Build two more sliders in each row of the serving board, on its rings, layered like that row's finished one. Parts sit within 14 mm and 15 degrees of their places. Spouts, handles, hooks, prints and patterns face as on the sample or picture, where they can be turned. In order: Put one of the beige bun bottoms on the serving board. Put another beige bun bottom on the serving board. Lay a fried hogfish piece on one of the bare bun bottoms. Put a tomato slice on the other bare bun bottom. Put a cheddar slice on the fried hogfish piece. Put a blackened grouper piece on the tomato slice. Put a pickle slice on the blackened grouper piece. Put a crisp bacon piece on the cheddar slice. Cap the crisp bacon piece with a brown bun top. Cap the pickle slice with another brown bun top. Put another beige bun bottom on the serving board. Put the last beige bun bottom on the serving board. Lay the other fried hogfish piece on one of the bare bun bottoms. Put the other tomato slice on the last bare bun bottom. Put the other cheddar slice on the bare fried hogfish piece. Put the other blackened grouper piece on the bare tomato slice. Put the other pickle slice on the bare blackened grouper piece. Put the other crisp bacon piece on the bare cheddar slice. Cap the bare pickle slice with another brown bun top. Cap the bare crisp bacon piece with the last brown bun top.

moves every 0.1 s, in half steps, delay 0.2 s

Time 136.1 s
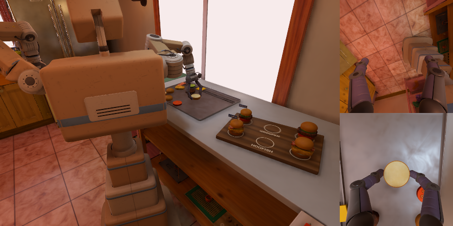C529 R539625532520594472418500443055t500465646i500536646e477542532 L325591498500600500597500525126t500575646i500426647e313511445

R561460412498496501500
R560464410e546480506
R559464408i500494500e554476505
R559466406499496498500
R559466406
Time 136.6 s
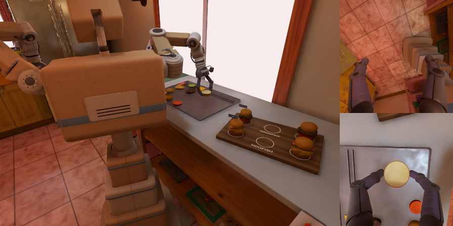C529 R555613507520594473419500442054t500465646i500536646e489536533 L325591498500600500597500525126t500575646i500426647e313512445

R557464407498496501500
R554464406498496501500
R555468404
R551476405499496498500
R552484403
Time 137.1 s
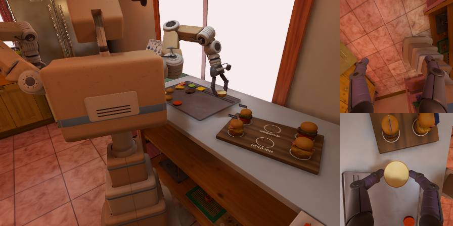C529 R569604485520594474421500439053t500465646i500535647e512528530 L325591498500600500597500525126t500575646i500426647e313512445

R551492401497496499500t500504500
R550498402497496499500
R549500400499496498500
R546508399499496498500e590492429
R543518398499496498500
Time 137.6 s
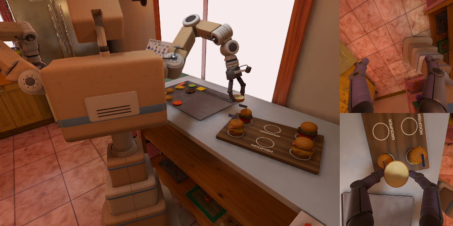C529 R584602456521594474423500436052t500466646i500534647e539524517 L325591498500600500597500525126t500575646i500426647e313512445

R541528402
R540538404499498498500
R534550412499496498500
R531562422
R525570438499498498500t500504499i500494499
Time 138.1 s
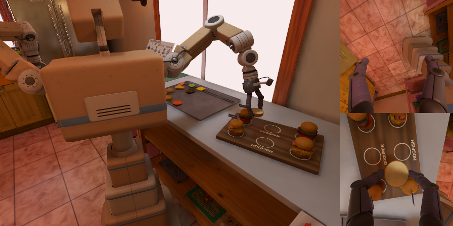C529 R595612429522594475425499434052t500466646i500534647e562530495 L325591498500600500597500525126t500575646i500426647e313511446

R517572454e539576461
R509554473
R505538484501500497500
R501518493
hold
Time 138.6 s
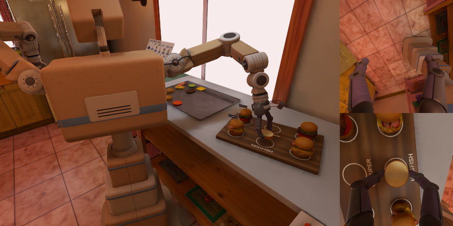C529 R600629419522594475426499433051t500467646i500534647e571546485 L326591499500600500597500525126t500575646i500426647e313511446

hold
hold
hold
R499498498
R499504498
R499514498
